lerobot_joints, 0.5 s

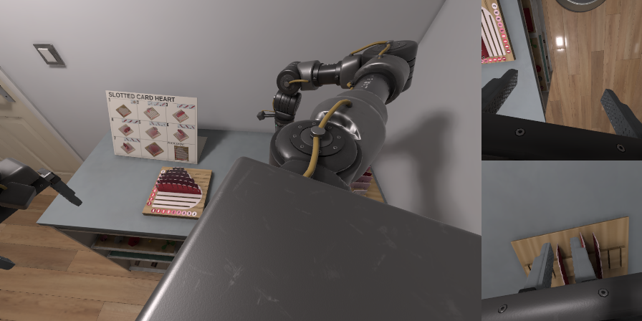R joints 85 110 -107 106 -69 -4 -115, 182 -666 153, 0 0 -100, 34 -94 0, 24. L joints 135 -12 -122 95 -44 40 -159, 453 -56 394, 0 0 -100, 0 100 0, 110. Torso joints 860. Base. Head -66 49. Camera 82 -72 733, 27 -60 -75, -91 -41 0
{"right_j1.pos": 85.4, "right_j2.pos": 109.8, "right_j3.pos": -107.0, "right_j4.pos": 105.5, "right_j5.pos": -69.2, "right_j6.pos": -4.1, "right_j7.pos": -114.8, "right_grip.pos": 21, "left_j1.pos": 134.6, "left_j2.pos": -11.5, "left_j3.pos": -121.8, "left_j4.pos": 95.0, "left_j5.pos": -43.8, "left_j6.pos": 40.0, "left_j7.pos": -159.2, "left_grip.pos": 100, "t1.pos": 859.7, "forward.pos": 0.0, "left.pos": 0.0, "turn_left.pos": 0.0, "pan.pos": -65.5, "tilt.pos": 49.0}

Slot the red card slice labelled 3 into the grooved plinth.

{"right_j1.pos": 81.5, "right_j2.pos": 115.8, "right_j3.pos": -106.7, "right_j4.pos": 92.5, "right_j5.pos": -65.7, "right_j6.pos": 2.3, "right_j7.pos": -132.9, "right_grip.pos": 21, "left_j1.pos": 134.8, "left_j2.pos": -11.5, "left_j3.pos": -121.9, "left_j4.pos": 94.8, "left_j5.pos": -43.9, "left_j6.pos": 40.4, "left_j7.pos": -159.4, "left_grip.pos": 100, "t1.pos": 857.3, "forward.pos": 0.0, "left.pos": 0.0, "turn_left.pos": 0.0, "pan.pos": -65.5, "tilt.pos": 49.0}
